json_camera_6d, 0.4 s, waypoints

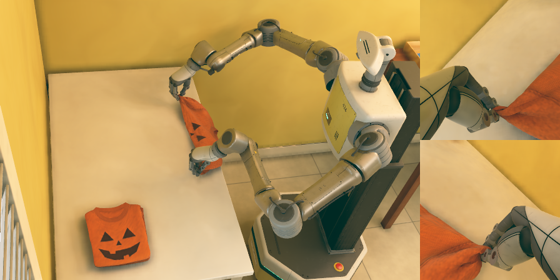R -135 -193 2269, -12 68 72, -88 27 -40, 0, tips 17 44 135, 23 60 136, 7 56 137, -11 51 132. L -43 112 1998, -12 68 72, 99 17 0, 0, tips 17 -44 134, 26 -55 136, 6 -46 133, -11 -52 132. Base. Camera 2365, 12 -68 -72
{"right": {"position": [-0.135, -0.193, 2.269], "rotation": [0.467, 0.678, -0.568, -0.877, 0.271, -0.398], "gripper": 0.000, "thumb": [0.017, 0.044, 0.135], "index": [0.023, 0.060, 0.136], "middle": [0.007, 0.056, 0.137], "ring": [-0.011, 0.051, 0.132]}, "left": {"position": [-0.043, 0.112, 1.998], "rotation": [0.124, -0.709, 0.694, 0.985, 0.170, -0.002], "gripper": 0.000, "thumb": [0.017, -0.044, 0.134], "index": [0.026, -0.055, 0.136], "middle": [0.006, -0.046, 0.133], "ring": [-0.011, -0.052, 0.132]}, "base": [0.000, 0.000, 0.000]}

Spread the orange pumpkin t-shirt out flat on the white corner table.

{"right": {"position": [-0.135, -0.194, 2.268], "rotation": [0.467, 0.678, -0.568, -0.877, 0.271, -0.397], "gripper": 0.000, "thumb": [0.022, 0.082, 0.114], "index": [0.021, 0.039, 0.126], "middle": [0.005, 0.040, 0.128], "ring": [-0.011, 0.051, 0.132]}, "left": {"position": [-0.043, 0.112, 1.997], "rotation": [0.124, -0.710, 0.694, 0.985, 0.171, -0.001], "gripper": 0.000, "thumb": [0.022, -0.080, 0.115], "index": [0.019, -0.031, 0.124], "middle": [0.006, -0.041, 0.129], "ring": [-0.011, -0.052, 0.131]}, "base": [0.077, 0.007, 0.002]}
